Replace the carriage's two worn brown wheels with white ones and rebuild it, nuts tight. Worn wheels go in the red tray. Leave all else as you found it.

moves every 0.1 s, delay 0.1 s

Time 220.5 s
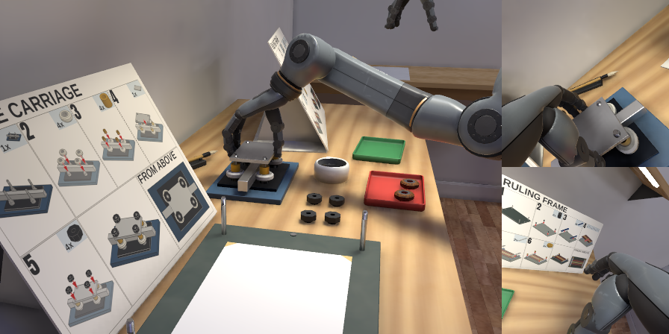C519 R608522591500600500427500568096t517487622i529606623m506607625r482607621e705512596 L507575505500600500597500477071t516497624i528409625m506408624r483408621e599549445

L499503500
L500504500
L501504500e500500497
L501503500e499500497
L500502499e500500498
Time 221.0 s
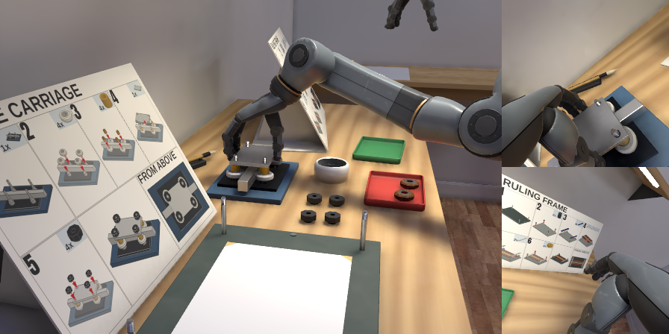C519 R608522591500600500427500568096t517487622i529606623m506607625r482607621e705512596 L507577505500600500597500477071t516497624i528409625m506408624r483408621e599549444

hold
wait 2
L500501500500499500500t502480500i499511500m500506500r500503500
Lt500498500i500501500m500501500r500501500
Lt500501500i500499500m500499500r500499500
Lt500501500i500499500m500498500r500498500
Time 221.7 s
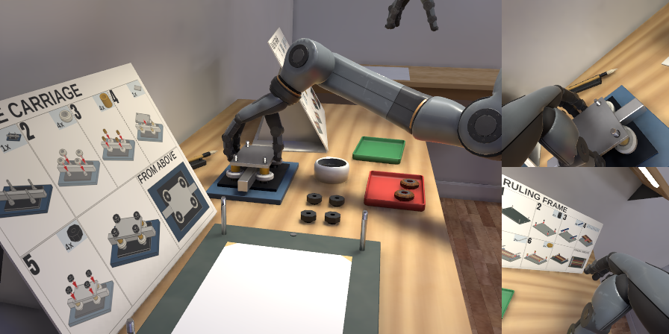C519 R608522591500600500427500568096t517487622i529606623m506607625r482607621e705512596 L507578505500600500598500478074t516498624i528408625m506408624r483408621e599549444

Lt500501500i500498500m500498500r500497500
Lt500502500i500497500m500497500r500497500
Lt500507500i501493500m500493500r499494500
L500497500
L500484500t501504500r500496500
L500472500t501501500
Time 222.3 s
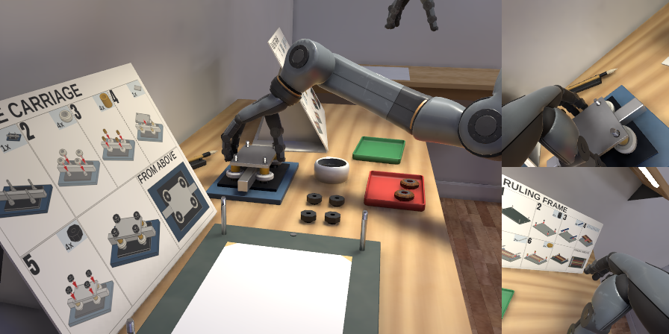C519 R608522591500600500427500568096t517487622i529606623m506607625r482607621e705512596 L507577505500600500598500478090t516506624i528400625m506400625r483400621e599549444

L500479500
hold
Lt500501500
L500500500
hold
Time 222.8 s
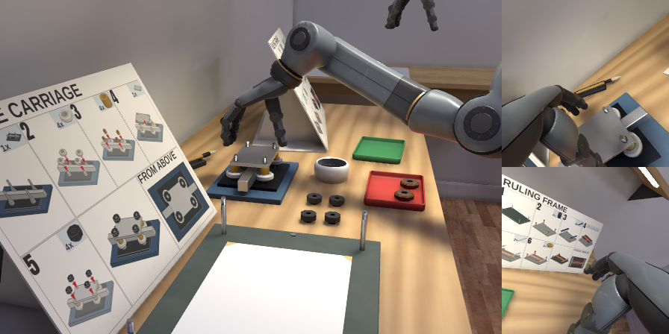C519 R608522591500600500427500568096t517487622i529606623m506607625r482607621e705512596 L507570505500600500598500478091t517507624i528400625m506399625r483400621e598549445

Li500499500r500501500
Lt500502499i500497499m500498500r502519499
Lt500504499i500496499m500496500r504548483
Lt500505499i500496499m500494500r504556459
Lt500504499i500497499r502537451
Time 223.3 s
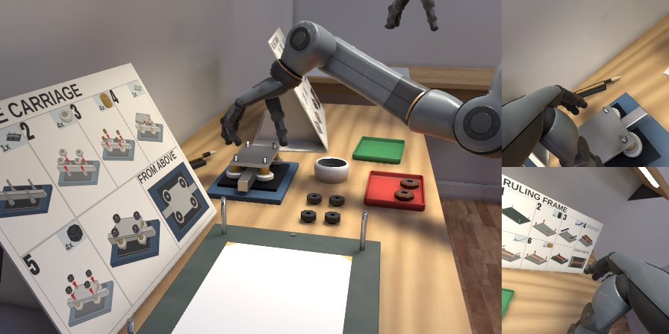C519 R608522591500600500427500568096t517487622i529606623m506607625r482607621e705512596 L507570505500600500598500478096t517510623i529396624m506396625r486435613e598549445

Lr501514466
hold
Lr500501494
L501499498500502500500t500497501i500502500m500503500r500499496
L507496492500511500500t500492502i499507500m500508500r500499497
